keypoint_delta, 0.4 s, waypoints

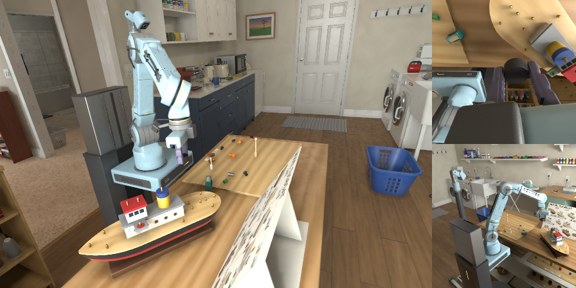R -119 316 686, 2 100 -1, -19 0 -98, 34. Base. Camera 1390, -2 39 92, 100 6 0

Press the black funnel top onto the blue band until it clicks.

R460507424496500463502500533 B500500500
